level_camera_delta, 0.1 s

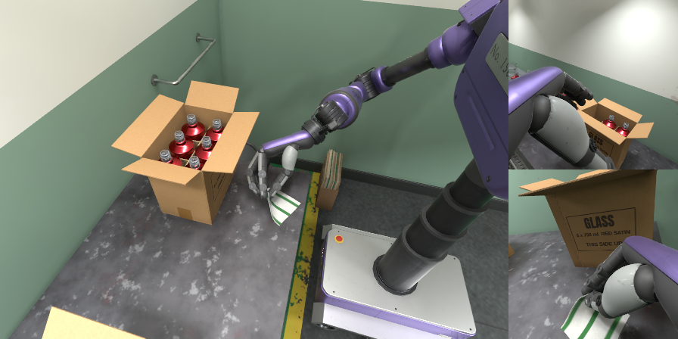R 64 746 585, -20 67 -72, -96 0 27, 2, tips 22 77 216, 38 94 221, 7 118 217, -22 102 213, -48 105 191. L 68 384 -68, -69 56 46, 69 32 65, 168, tips 26 19 216, 37 -182 218, 7 -183 219, -22 -184 213, -49 -181 180. Camera 1610, 1 73 68, 100 -2 0

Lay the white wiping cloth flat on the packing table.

R498500499500500500498t507520492i498481493m500501500r500503500l499502500 L500500500500500500500
